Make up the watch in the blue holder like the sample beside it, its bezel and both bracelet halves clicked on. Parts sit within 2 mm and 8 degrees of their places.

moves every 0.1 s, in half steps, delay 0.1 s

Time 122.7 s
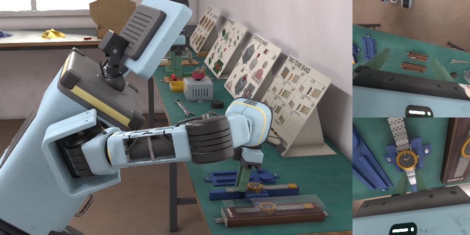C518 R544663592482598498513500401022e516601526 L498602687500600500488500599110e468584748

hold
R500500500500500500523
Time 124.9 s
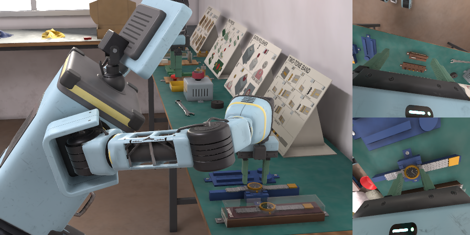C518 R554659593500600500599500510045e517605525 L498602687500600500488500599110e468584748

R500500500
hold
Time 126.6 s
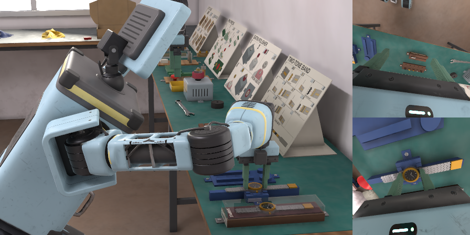C518 R555663593499600500599501511044e518608526 L497602687500600500488500599110e468584748

hold
R498536499e505508505
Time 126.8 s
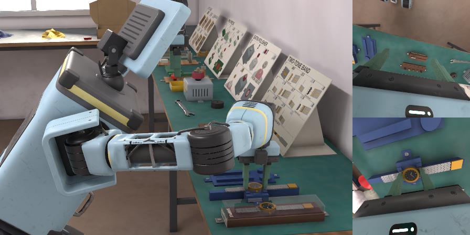C518 R555663593498600500599502511044e518608526 L497601687500600500488500599110e468584748

R498524499499500504500
R498508499499500502500
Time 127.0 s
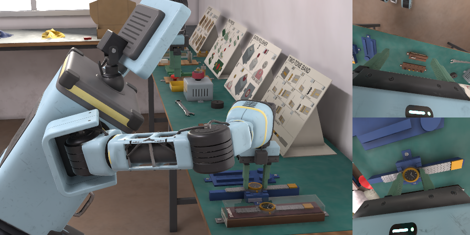C518 R555663593498600500599502511044e518607526 L497602687500600500488500599110e468584748

R498492499500500500500
R500476500501500498500
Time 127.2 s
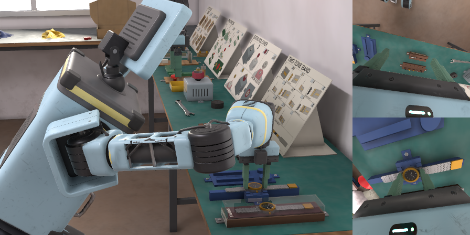C518 R555663593499600500599501511044e518607526 L498602687500600500488500599110e468584748

R500476500
hold
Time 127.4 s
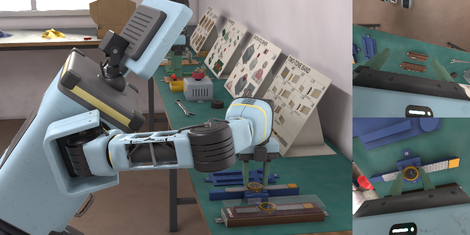C518 R555660593500600500599500511045e517606526 L498602687500600500488500599110e468584748

hold
R500500500
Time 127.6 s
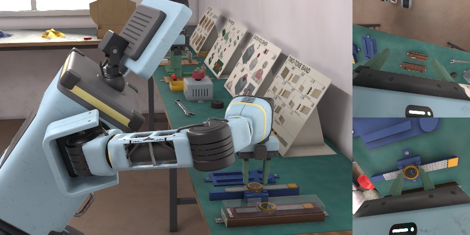C518 R555659593500600500599500511045e517605526 L498602687500600500488500599110e468584748

R498496499500500500540
R500478500500500500540
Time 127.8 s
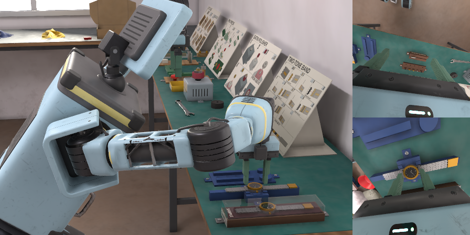C518 R554659593500600500599500511045e517605526 L498602687500600500488500599110e468584748

R498454499500500500540
R488430499500500500540
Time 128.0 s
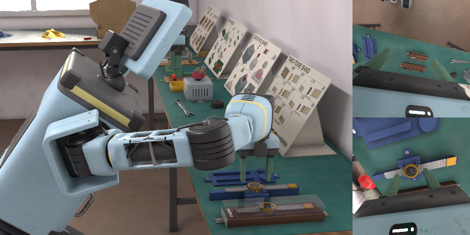C518 R554656593500600500599500511069e517604526 L498602687500600500488500599110e468584748

R476418497500500500534
R454418495e478454488
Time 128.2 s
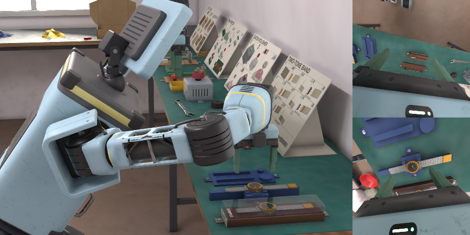C518 R553648593500600500599500511097e516601526 L498602687500600500488500599110e468584748

R433426494
R425434492
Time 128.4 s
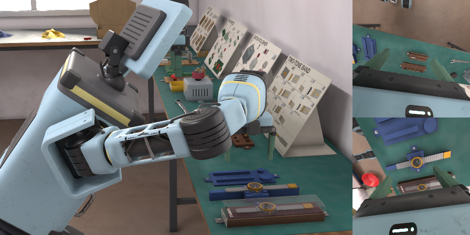C518 R547639592500600500599500511110e514597524 L498602687500600500488500599110e468584748

R430444491
R446460493
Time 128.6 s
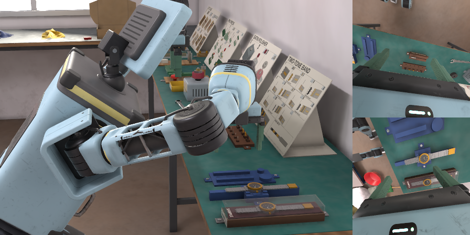C518 R537631591501600500599499511110e510592520 L498602687500600500488500599110e468584748

R464474496
R482488499
